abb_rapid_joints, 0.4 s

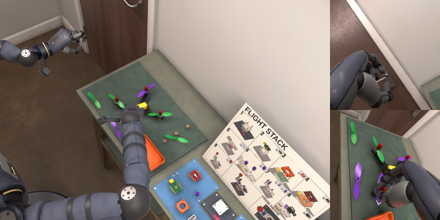R joints 109 35 -117 99 96 -37 12, 567 -68 64, 0 0 -100, 63 77 0, 5, tips 15 36 124, 24 55 125, 6 57 125, -10 42 56, -22 42 51. L joints 113 74 -121 126 -12 -45 106, 599 272 209, 80 -10 -58, -58 7 -81, 11, tips 17 -28 107, 18 -65 107, 6 -44 74, -10 -40 66, -21 -39 60. Torso joints 611. Camera 176 -637 1246, 39 38 -84, 76 -64 6
T_ROB_R: MoveAbsJ [109.1,35.2,-116.5,98.7,96.4,-36.6,11.5], vmax, fine, tool0;
T_ROB_R: g_MoveTo 5.3;
T_ROB_R: Set_thumb [15.1,35.7,124.1];
T_ROB_R: Set_index [24.0,55.3,124.9];
T_ROB_R: Set_middle [6.5,56.7,125.1];
T_ROB_R: Set_ring [-9.9,42.1,56.0];
T_ROB_R: Set_little [-21.8,42.0,50.7];
T_ROB_L: MoveAbsJ [113.2,73.5,-120.7,126.0,-12.2,-45.0,106.3], vmax, fine, tool0;
T_ROB_L: g_MoveTo 10.8;
T_ROB_L: Set_thumb [17.1,-28.4,106.7];
T_ROB_L: Set_index [17.5,-64.9,107.5];
T_ROB_L: Set_middle [6.5,-43.6,74.0];
T_ROB_L: Set_ring [-9.7,-40.0,66.2];
T_ROB_L: Set_little [-21.4,-39.5,59.6];
Set_torso [611.4];

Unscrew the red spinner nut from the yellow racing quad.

T_ROB_R: MoveAbsJ [93.5,34.1,-96.2,83.2,117.7,-57.2,-43.5], vmax, fine, tool0;
T_ROB_R: g_MoveTo 0.0;
T_ROB_R: Set_thumb [14.6,46.0,121.0];
T_ROB_R: Set_index [22.7,51.2,123.7];
T_ROB_R: Set_middle [6.2,50.8,122.4];
T_ROB_R: Set_ring [-10.4,41.6,56.6];
T_ROB_R: Set_little [-21.3,41.6,50.9];
T_ROB_L: MoveAbsJ [112.9,73.6,-120.7,126.0,-12.6,-45.0,106.5], vmax, fine, tool0;
T_ROB_L: g_MoveTo 11.1;
T_ROB_L: Set_thumb [17.1,-28.3,106.7];
T_ROB_L: Set_index [17.4,-64.6,107.5];
T_ROB_L: Set_middle [6.5,-43.7,74.2];
T_ROB_L: Set_ring [-9.7,-40.1,65.6];
T_ROB_L: Set_little [-20.8,-39.6,59.0];
Set_torso [613.1];
